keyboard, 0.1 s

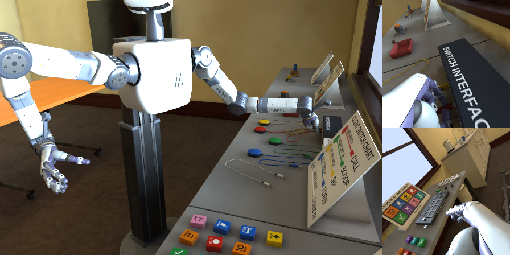R -358 425 798, 93 31 -21, -23 5 -97, 96, tips 15 -12 123, 21 106 124, 4 106 125, -13 107 122, -28 104 102. L 639 588 1452, 37 92 -11, -30 0 -96, 0, tips 16 -36 106, 18 -56 109, 7 -45 63, -10 -43 56, -22 -42 51. Base. Camera 620, -1 35 94, 100 3 0

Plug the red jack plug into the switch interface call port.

L> d2 r1 s1
